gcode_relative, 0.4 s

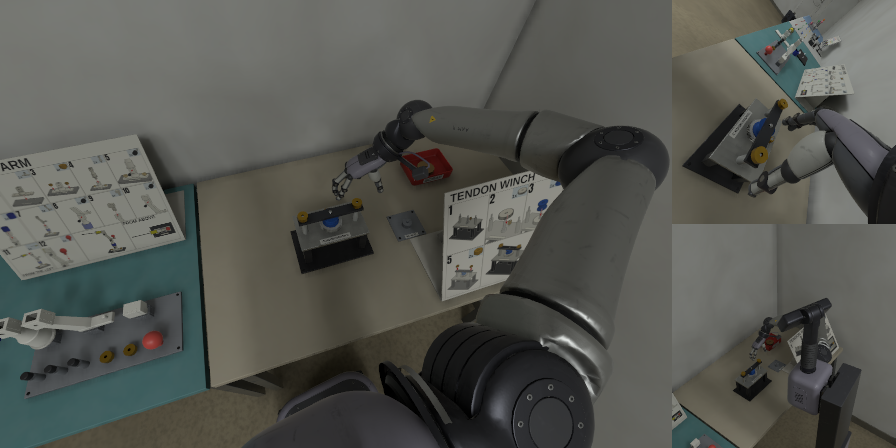R 482 -251 214, 0 0 -100, 27 96 0, 81, tips 13 -11 103, 20 88 105, 5 89 105, -8 34 55. Base. Head -24 57. Camera 114 -31 743, 49 -22 -84, -41 -91 0

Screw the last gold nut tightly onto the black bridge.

G91 G1 X-25.1 Y2.9 Z41.5 A0.0 B-0.2 C29.0 S80.6
